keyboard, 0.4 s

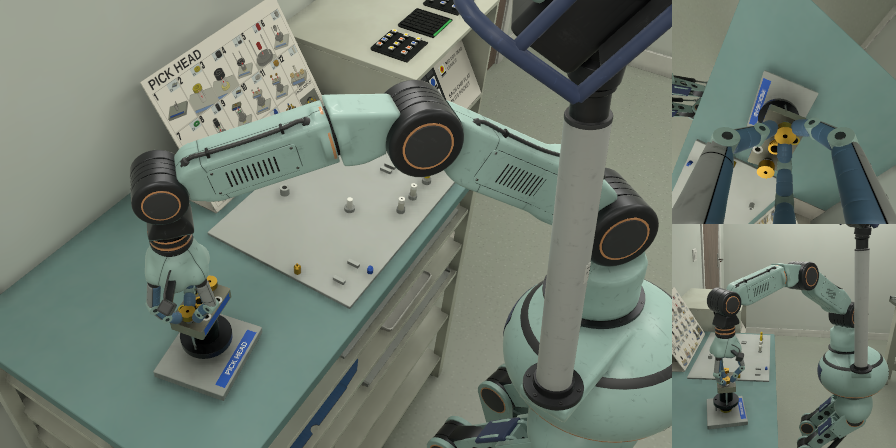R -219 880 700, 2 100 -1, -88 2 48, 19, tips 0 -17 146, 16 9 146, -14 9 146. Base. Camera 1041, 1 70 71, 100 -1 0

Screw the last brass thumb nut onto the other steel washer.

> e47 x15
